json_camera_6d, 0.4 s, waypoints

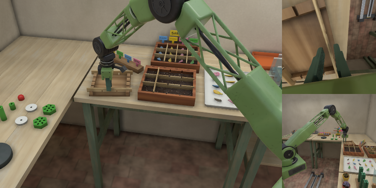R -157 -25 1360, 0 80 59, 0 59 -80, 24. Base. Camera 831, 1 -80 -60
{"arm": {"position": [-0.157, -0.025, 1.360], "rotation": [1.000, 0.004, -0.003, -0.005, 0.595, -0.804], "gripper": 0.024}, "base": [0.000, 0.000, 0.000]}

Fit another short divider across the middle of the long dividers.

{"arm": {"position": [-0.157, -0.013, 1.370], "rotation": [1.000, 0.005, -0.002, -0.004, 0.595, -0.803], "gripper": 0.024}, "base": [0.000, 0.000, 0.000]}
